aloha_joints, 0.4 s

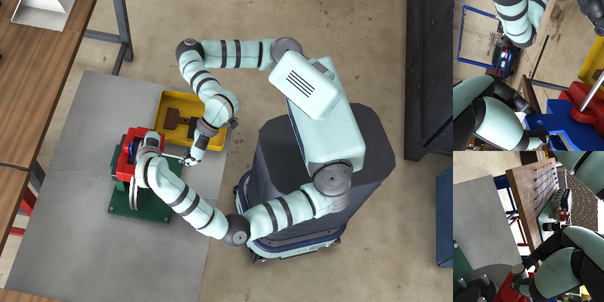R joints 102 37 -49 116 94 -111 54, 496 37 302, 46 -20 -86, 40 92 1, 4, tips 13 28 104, 13 53 105, 5 37 53. L joints 97 34 -26 68 134 -104 -33, 606 3 362, 30 -37 -88, 42 88 -22, 11, tips 14 -23 105, 14 -55 105, 5 -38 53. Torso joints 139. Base. Camera 622 639 1628, -17 -41 -90, -97 24 7
[1.686, 0.588, -0.454, 1.185, 2.342, -1.807, -0.584, 0.14, 0.014, -0.023, 0.105, 0.014, -0.055, 0.105, 0.005, -0.038, 0.053, 1.772, 0.637, -0.852, 2.018, 1.646, -1.932, 0.934, 0.05, 0.013, 0.028, 0.104, 0.013, 0.053, 0.105, 0.005, 0.037, 0.053, 0.139, 0.000, 0.000, 0.000]

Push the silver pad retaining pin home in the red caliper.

[1.745, 0.568, -0.526, 1.141, 2.354, -1.875, -0.535, 0.00, 0.016, -0.043, 0.098, 0.016, -0.036, 0.098, 0.005, -0.038, 0.053, 1.772, 0.637, -0.852, 2.019, 1.646, -1.933, 0.935, 0.00, 0.015, 0.044, 0.098, 0.015, 0.037, 0.099, 0.005, 0.037, 0.054, 0.139, 0.000, 0.000, 0.000]
